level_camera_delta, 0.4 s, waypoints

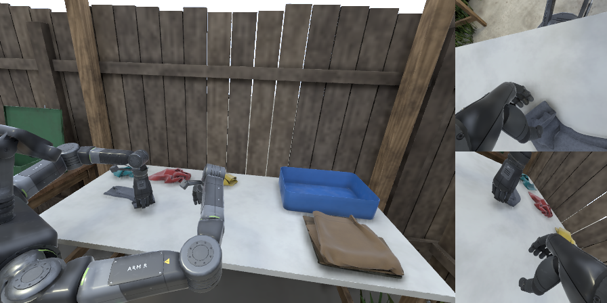R -97 528 742, 0 100 0, -45 0 89, 58, tips 15 10 124, 21 83 125, 4 83 125, -13 83 122, -28 86 109. L -405 586 870, -25 82 51, -36 -57 74, 55, tips 15 -12 124, 21 -82 125, 4 -82 125, -13 -82 122, -28 -84 109. Base. Camera 641, 1 35 94, 100 -4 0

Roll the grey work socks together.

R500500500500500500501t500500500i500500500m500500500r500499500l500500500 L494523505500500500500t500500500i500500500m500500500l499500500 B500500500
